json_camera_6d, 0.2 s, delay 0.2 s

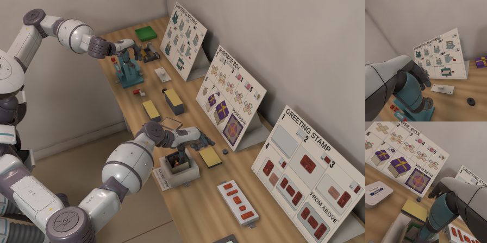R 60 118 1536, 38 64 67, 85 -53 1, 86, tips 22 -16 151, 22 125 154, 9 55 92. L -232 -303 1917, 35 53 77, -38 83 -39, 29, tips 20 -28 153, 33 -76 155, 10 -78 156. Camera 2011, -12 -76 -64
{"right": {"position": [0.060, 0.118, 1.536], "rotation": [-0.362, -0.564, 0.743, 0.849, -0.528, 0.013], "gripper": 0.086, "thumb": [0.022, -0.016, 0.151], "index": [0.022, 0.125, 0.154], "middle": [0.009, 0.055, 0.092]}, "left": {"position": [-0.232, -0.303, 1.917], "rotation": [0.855, 0.160, -0.494, -0.384, 0.835, -0.395], "gripper": 0.029, "thumb": [0.020, -0.028, 0.153], "index": [0.033, -0.076, 0.155], "middle": [0.010, -0.078, 0.156]}}

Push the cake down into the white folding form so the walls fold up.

{"right": {"position": [0.060, 0.125, 1.542], "rotation": [-0.362, -0.564, 0.742, 0.848, -0.530, 0.011], "gripper": 0.091, "thumb": [0.021, -0.021, 0.148], "index": [0.021, 0.129, 0.152], "middle": [0.009, 0.055, 0.092]}, "left": {"position": [-0.232, -0.303, 1.917], "rotation": [0.855, 0.160, -0.493, -0.384, 0.835, -0.395], "gripper": 0.029, "thumb": [0.020, -0.027, 0.153], "index": [0.033, -0.076, 0.155], "middle": [0.010, -0.078, 0.156]}}
